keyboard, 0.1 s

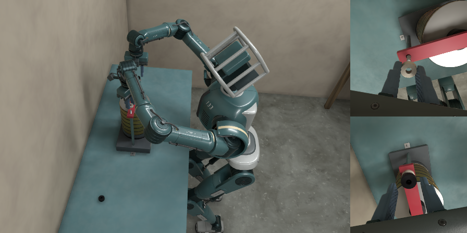R -139 1010 1207, 0 100 0, 100 0 -4, 38. L -152 1004 983, 0 100 0, 55 0 83, 24. Base. Camera 1353, 4 74 67, 100 -5 0

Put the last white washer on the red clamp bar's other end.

R> f2 L> f3 w1 x24
